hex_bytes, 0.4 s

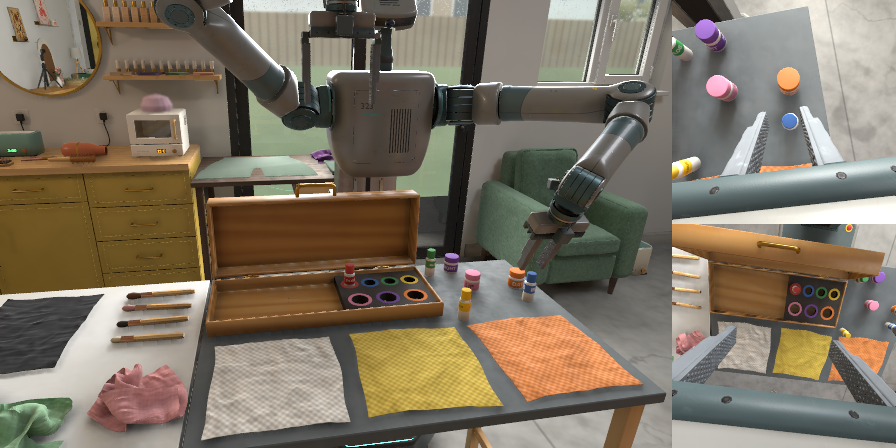R 10 89 985, 0 100 0, 99 0 15, 128. L 502 493 1021, -8 90 42, 99 1 16, 44. Base. Camera 600, 0 36 93, 100 -1 0

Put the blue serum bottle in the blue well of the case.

80080080080080080000071D8149E2800800800A87800800800
